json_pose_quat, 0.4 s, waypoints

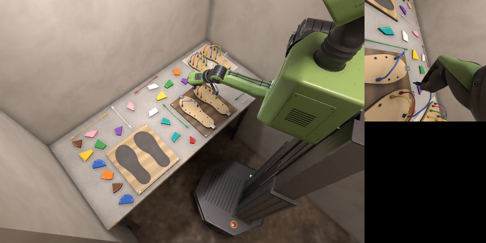R 465 -262 125, 17 -40 -90, 94 33 3, 0, tips 15 36 125, 17 51 125, 7 44 67, -10 42 60. Base. Camera 179 475 1105, 21 -44 -87, -89 -45 1
{"arm": {"position": [0.465, -0.262, 0.125], "rotation": [0.191, 0.565, 0.794, -0.116], "gripper": 0.000, "thumb": [0.015, 0.036, 0.125], "index": [0.017, 0.051, 0.125], "middle": [0.007, 0.044, 0.067], "ring": [-0.010, 0.042, 0.060]}, "base": [0.000, 0.000, 0.000]}

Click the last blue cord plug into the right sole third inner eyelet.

{"arm": {"position": [0.431, -0.255, 0.125], "rotation": [0.307, 0.476, 0.818, -0.105], "thumb": [0.016, 0.047, 0.122], "index": [0.018, 0.044, 0.123]}}
